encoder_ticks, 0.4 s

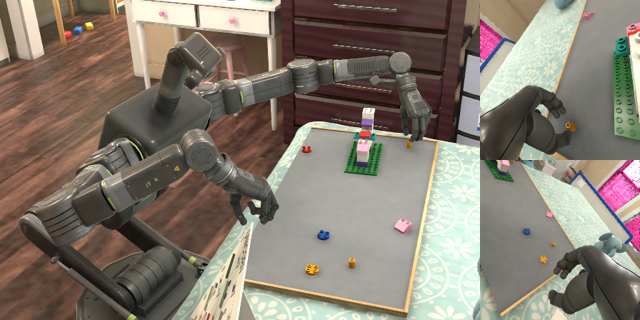R joints 141 63 -88 106 105 -73 4, 558 -231 193, 2 -1 -100, 74 68 1, 28, tips 15 25 124, 24 68 126, 6 68 125, -10 40 66, -21 39 60. L joints 120 59 -88 36 118 -78 -62, 659 554 58, 0 -1 -100, -80 60 -1, 29, tips 15 -24 124, 23 -69 125, 7 -69 125, -10 -40 66, -22 -40 59. Torso joints 48. Base. Camera 1180 -1218 1000, -48 73 -49, 85 52 -5
3649,2760,1044,3253,3247,1220,2094,28,15,25,124,24,68,126,6,68,125,-10,40,66,-21,39,60,3415,2718,1052,2459,3395,1161,1348,29,15,-24,124,23,-69,125,7,-69,125,-10,-40,66,-22,-40,59,48,0,0,2048

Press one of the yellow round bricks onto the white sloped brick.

3648,2759,1044,3252,3247,1220,2094,28,15,25,124,24,68,126,6,68,125,-10,40,65,-21,39,60,3411,2720,1052,2464,3393,1166,1348,29,15,-25,124,23,-69,125,7,-68,124,-10,-41,65,-21,-39,59,48,0,0,2048
